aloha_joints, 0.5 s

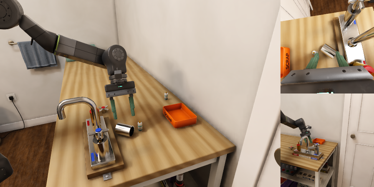R joints 34 50 66 -27 71 -71, 469 -467 898, -30 -32 -90, -73 68 0, 57. Torso joints 378. Camera 23 -834 1262, 76 49 -44, 52 -85 -5
[0.599, 0.872, 1.144, -0.479, 1.233, -1.232, 0.52, 0.378]

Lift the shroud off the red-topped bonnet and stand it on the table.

[0.665, 0.721, 1.523, -0.720, 0.619, -1.785, 0.52, 0.378]
